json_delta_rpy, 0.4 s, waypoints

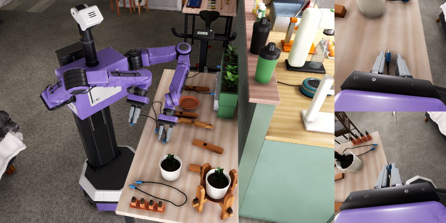R 387 -21 169, 33 -66 -68, -89 -45 0, 11. L 475 97 18, 37 -63 -68, -87 -50 0, 30. Base. Camera 1182 -538 1086, -54 50 -68, 69 72 -1

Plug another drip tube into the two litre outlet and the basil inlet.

{"right": {"position": {"x": 0.1, "y": 0.0, "z": -0.1}, "rotation": {"roll": 0.1, "pitch": 0.0, "yaw": 0.1}, "grip": 0.00}, "left": {"position": {"x": 0.1, "y": 0.2, "z": -0.4}, "rotation": {"roll": 0.1, "pitch": 0.1, "yaw": 0.1}, "grip": 0.00}}
